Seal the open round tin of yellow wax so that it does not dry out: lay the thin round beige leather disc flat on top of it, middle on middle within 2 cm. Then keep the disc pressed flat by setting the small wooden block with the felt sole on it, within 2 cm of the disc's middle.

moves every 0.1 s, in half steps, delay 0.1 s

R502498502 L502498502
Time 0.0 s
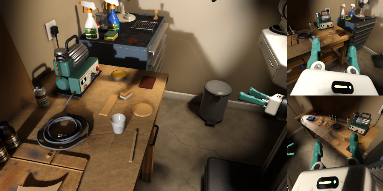C536 R562543480418529451446490584072e669486490 L581593388429507570569527567072e607512365

R502502502 L502502502
R502510502e500510500 L502508502e500510500
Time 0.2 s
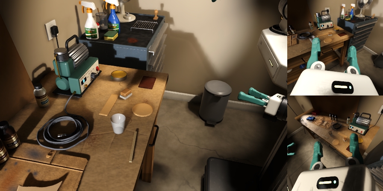C536 R562543480418529451446490584072e670486490 L581593388429507570569527568072e607512365

R502520502e500522500 L502520502e500520500
R502530502e502534500 L502530502e502532502
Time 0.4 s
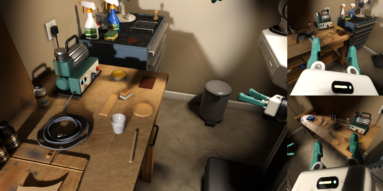C536 R562545480418529451446490584072e669486490 L581594388429507570569527568072e607513365

R502540502e500540500 L500540502e500542500
R502550502e496544502 L500548500e498550496
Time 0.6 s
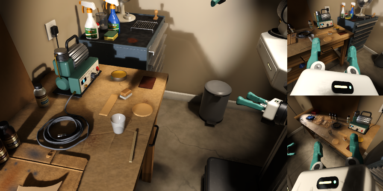C536 R562548480418529451446490584072e669490490 L581598388429507570569527568072e607516365

R502556502e492544502 L502554500e496556494
R502550502e496544500 L502548502e498550496
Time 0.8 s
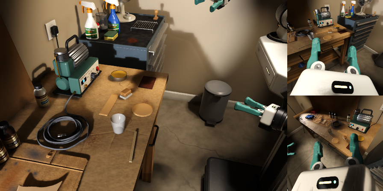C536 R563554480418529451446490584072e669494491 L581603388429507570569527568072e606521364

R502542502e500544500 L502542502e500544500
R502540502e500544500 L502542502e500542502
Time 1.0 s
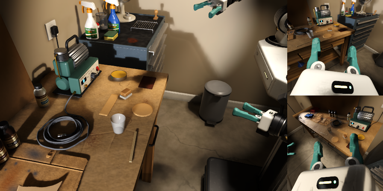C536 R562559480418529451446490584072e668499491 L581608388429507570569527568072e606526364

R502542502e500544500 L502542502e498544500
R502542502e500544500 L502540502e500542502
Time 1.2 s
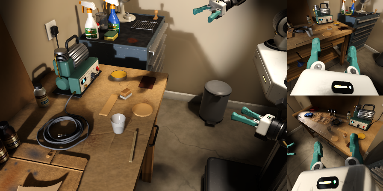C536 R563564480418529451446490584072e668503491 L581613388429507570569527568072e606531364

R502542502e500544500 L502542500e500544500
R502540502e500544500 L500540500e502542500
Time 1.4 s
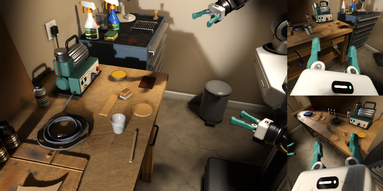C536 R563568480418529451446490584072e668508491 L581617388429507570569527568072e606535364

R502542502e500544500 L500542502e500544500
R502544502e498544500 L502544502e500544500
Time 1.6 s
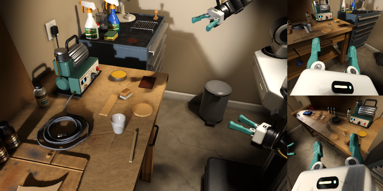C536 R563573480418529451446490584072e668512491 L581622388429507570569527568072e606540364

R500540502e500544500 L502540502e500542500
R500540502e500542500 L502540502e500540502
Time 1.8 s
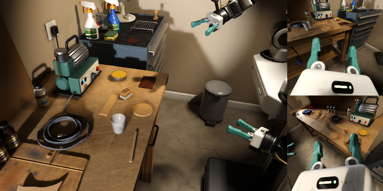C536 R563577480418529451446490584072e668517491 L581626388429507570569527568072e606545364

R502540502e502544500 L502540502e500542502
R502544502e500544500 L502544502e500544500
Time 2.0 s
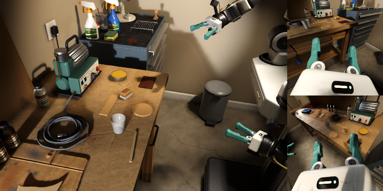C536 R562581480418529451446490584072e668521491 L581631388429507570569527568072e606549364

R502544500e500544500 L502544500e500544500
R502542500e500544500 L500540500e500542500
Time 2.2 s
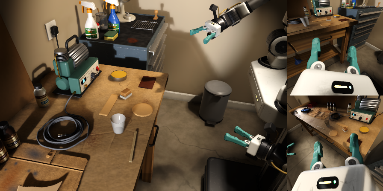C536 R562586480418529451446490584072e668526491 L581635388429507570569527568072e606553364

R502540502e502544500 L500540502e502540502
R502540502e502544500 L502540502e502542502
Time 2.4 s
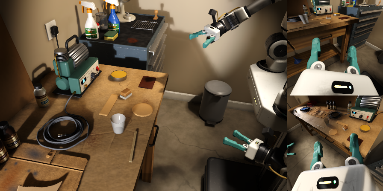C536 R562591480418529451446490584072e668530491 L581640388429507570569527568072e606558364

R502538502e504544498 L502538502e502540502
R502530502e508544498 L502530502e506532508
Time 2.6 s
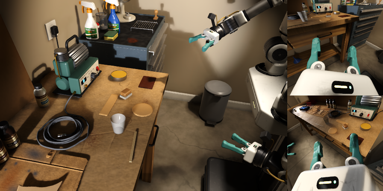C536 R562595480418529451446490584072e668535491 L581644388429507570569527568072e606562364

R502518502e506530498 L502518502e504520506
hold
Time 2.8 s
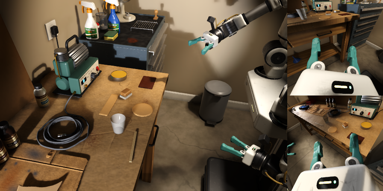C536 R562598480418529451446490584072e669539490 L581647388429507570569527568072e607566365

hold
hold
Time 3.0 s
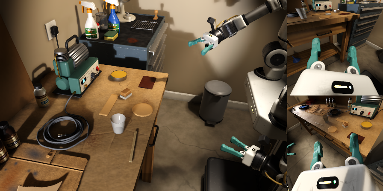C536 R562598480418529451446490584072e670541490 L581647388429507570569527568072e607567365

hold
hold
L486498510484498502496
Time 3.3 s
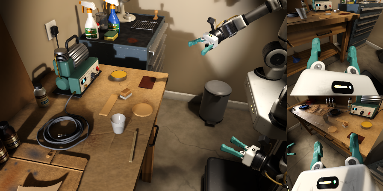C536 R562598480418529451446490584072e670541490 L581647388429507570569527568072e607567365

L470496518470494504493
L462492522462494506500
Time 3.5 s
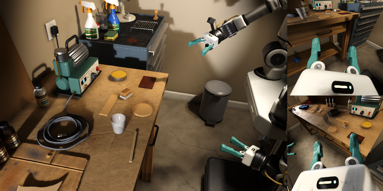C536 R562598480418529451446490584072e670541490 L580647389428509569568530567072e607565366

L460492518462496506490
L458490510462498508500
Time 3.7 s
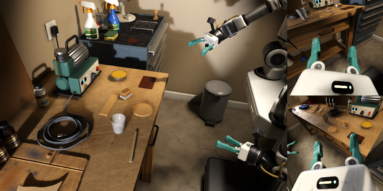C536 R562598480418529451446490584072e670541490 L576647391426517566566540564072e607561371

L454488502462500510495
L450484502462500512500
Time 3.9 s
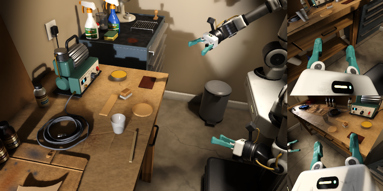C536 R562598480418529451446490584072e670541490 L572646392426523563564550558062e609557376

L450480504462502512496
L450478508462502512500
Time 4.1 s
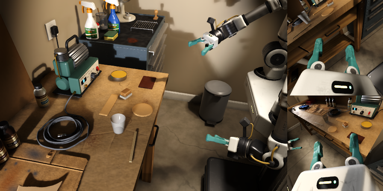C536 R562598480418529451446490584072e670541490 L566645392425529559562560550059e610554380

L450476512462500512497
L448474520462500512500
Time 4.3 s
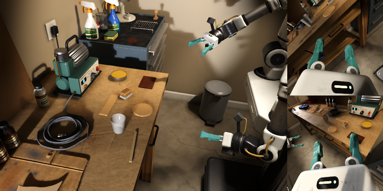C536 R562598480418529451446490584072e670541490 L561643393424533556560568541055e612551385

L450472526462502512495
L450474534462502510500
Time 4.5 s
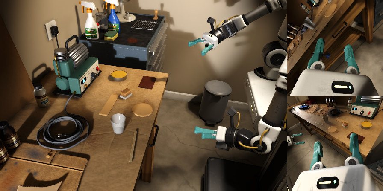C536 R562598480418529451446490584072e670541490 L556640394423537551557576531052e615548390

L454478540462502508494
L460486548462502504500
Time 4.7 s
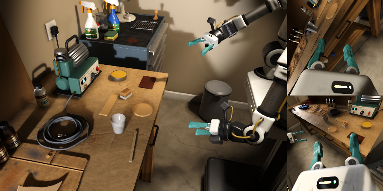C536 R562598480418529451446490584072e670541490 L550638398422541547555581520047e618546394

L466494554460502500493
L468500556460500494500
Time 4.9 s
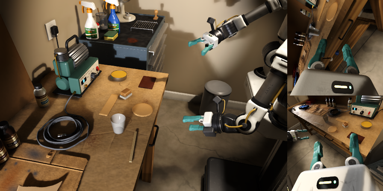C536 R562598480418529451446490584072e670541490 L546636402422546542554584509041e621544398

L466500554462498492492
L448492552464496492500
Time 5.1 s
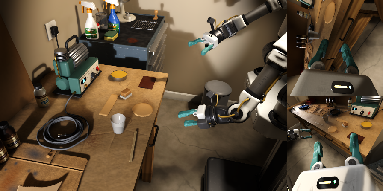C536 R562598480418529451446490584072e670541490 L542637408423553535555583496034e623543401

L428480551464494490491
L414478553470490484500
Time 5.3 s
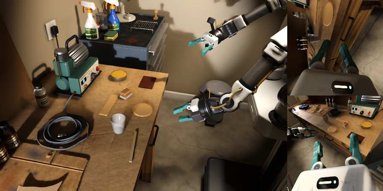C536 R563598480418529451446490584072e670541490 L537636413424559527558581487026e623543404

L410480557476488478492
L412490559484488472500
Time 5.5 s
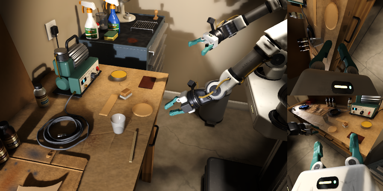C536 R563598480418529451446490584072e670541490 L528634418426565518562576480017e620544406

L414498557492490468492
L416510553502492464500
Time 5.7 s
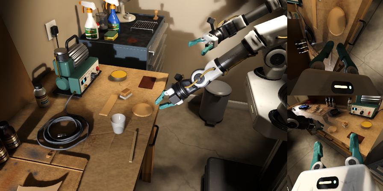C536 R562598480418529451446490584072e670541490 L519633425433573511570568478008e614546408

L424516549506494466500
L452512532506496478500
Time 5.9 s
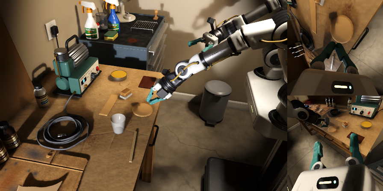C536 R562598480418529451447490584072e670541490 L510634430442581509579558480000e604551407

L482502512
L498496500502500500500
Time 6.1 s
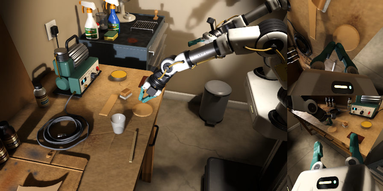C536 R562598480418529451446490584072e670541490 L504636434450586510584551482000e597557407

hold
hold
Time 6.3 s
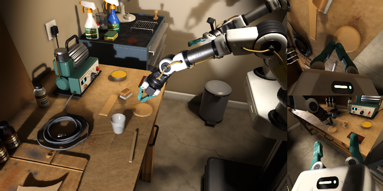C536 R562598480418529451446490584072e670541490 L504636434451586510585550483000e597557406

L498520502
L494538506
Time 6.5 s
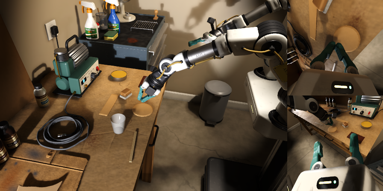C536 R563598480418529451446490584072e670541490 L504636434451586510585550483000e596557406

L494546508
L494544506
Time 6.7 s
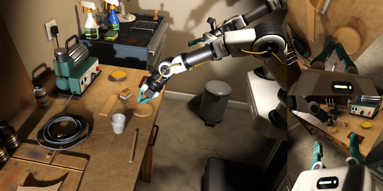C536 R562598480418529451446490584072e670541490 L503640435451586510585550483000e595559407

L498538504
L502528502
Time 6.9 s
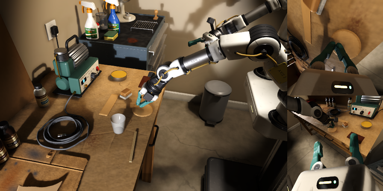C536 R562598480418529451446490584072e670541490 L502644435451586510585550483000e592561408

L506512498
L514510496
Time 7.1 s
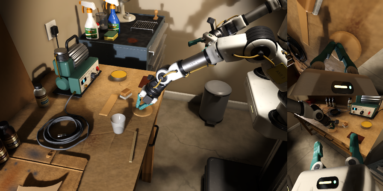C536 R563598480418529451446490584072e670541490 L501647436450586510584551483000e591562409

L528510492
L542510488
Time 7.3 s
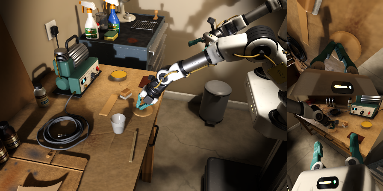C536 R563598480418529451446490584072e670541490 L502647436450586511584552483000e592562409

L550510486
L548512486
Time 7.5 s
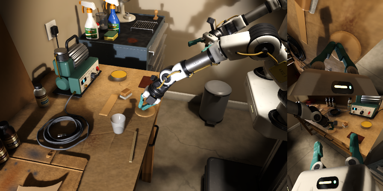C536 R562598480418529451446490584072e669541490 L505647435449586511584552483000e594559408

L532512490
hold
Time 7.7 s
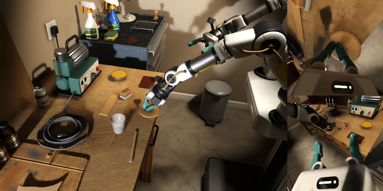C536 R563598480418529451446490584072e669541490 L510647434449586511584552483000e597557408

L508510496
hold
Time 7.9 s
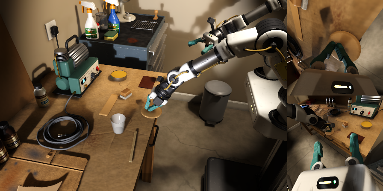C536 R563598480418529451446490584072e669541490 L511647433449586511584552483000e598556408

hold
L504494498500500502500
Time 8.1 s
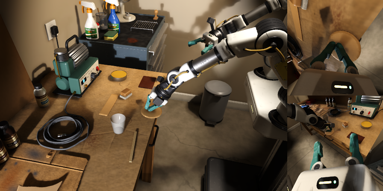C536 R562598480418529451446490584072e669541490 L511647433449586511584552483000e598556408

L502480498502500510510
L514476496504500522507
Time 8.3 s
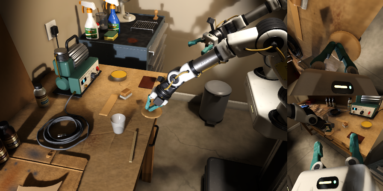C536 R562598480418529451446490584072e669541490 L511646433448585511583553483000e598556408

L532482494506500530509
L544488494506500532500
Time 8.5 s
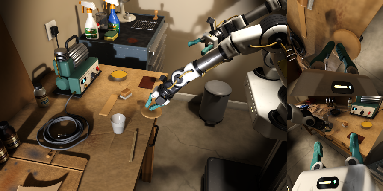C536 R562598480418529451446490584072e670541490 L513644433441580512578560484010e601554410

L544488494508500534500
L542488492508500534508
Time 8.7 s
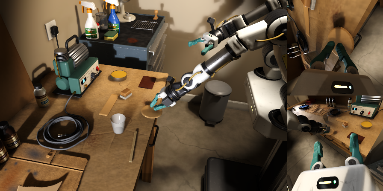C536 R563598480418529451446490584072e670541490 L518643432432572514571569485006e606551415

L540490490508500534510
L538498488506500536500
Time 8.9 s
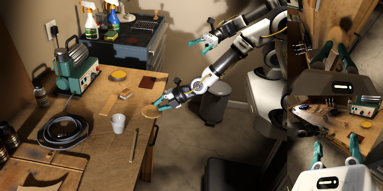C536 R562598480418529451446490584072e670541490 L522642432424563517562578487016e611549421

L536506490506498536508
L534516490506498534500e478526538
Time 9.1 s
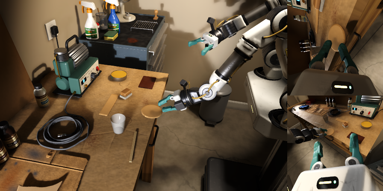C536 R562598480418529451446490584072e670541490 L526642431417553518552585489022e613549423

L530520492506498532500
L520516494504500522500
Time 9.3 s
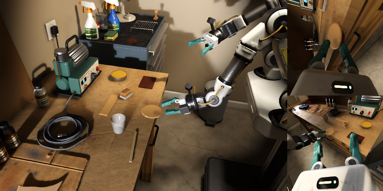C536 R562598480418529451446490584072e669541490 L529644430411542519541591492026e611551427

hold
hold
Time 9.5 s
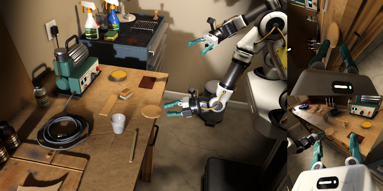C536 R562598480418529451446490584072e670541490 L531645429409536519536593493026e608554430

hold
hold
hold
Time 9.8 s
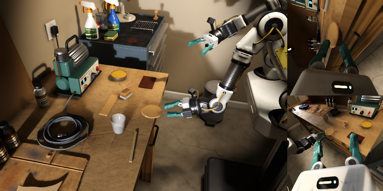C536 R562598480418529451446490584072e670541490 L531645429409536519535593493026e608554430

L492510502502500510500
L482520504504500518500
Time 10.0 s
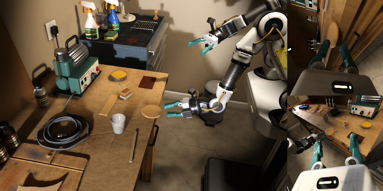C536 R562598480418529451446490584072e670541490 L530645429408535519535594493026e607555430

L474518506504500516500
L472508506502500510500
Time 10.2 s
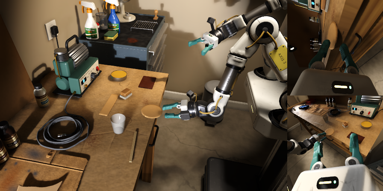C536 R562598480418529451446490584072e670541490 L528648430406529520528596494026e603559433

L484500504
L496498500
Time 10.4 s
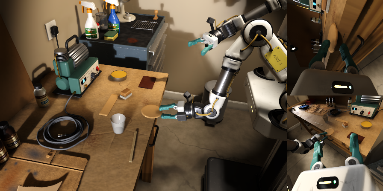C536 R562598480418529451446490584072e670541490 L525649431406526520525597495026e600562434

L502498500
L502498500500500500474
